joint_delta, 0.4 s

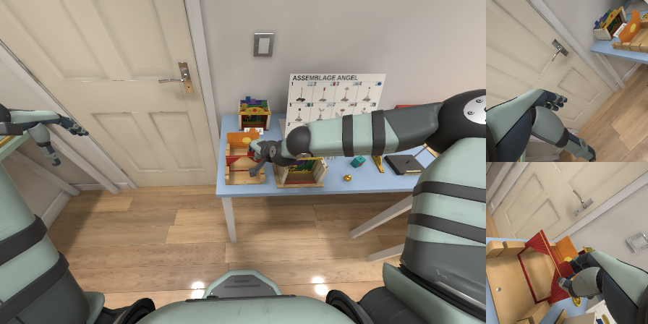R joints 129 25 50 117 37 24 -27, 531 -61 905, 22 4 -98, 90 38 22, 9, tips 14 40 102, 18 64 105, 3 59 105, -8 27 57. L joints 155 -9 -73 106 -70 -24 -7, 422 400 1090, 0 0 -100, -100 0 0, 81, tips 13 10 103, 18 -89 104, 3 -89 105, -11 -90 102. Torso joints 633. Base. Camera 131 -2 1361, 64 -2 -77, -3 -100 0

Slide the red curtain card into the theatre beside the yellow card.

R497503498503495505500491t503515491i500497500m500496500r500500501 B500500500
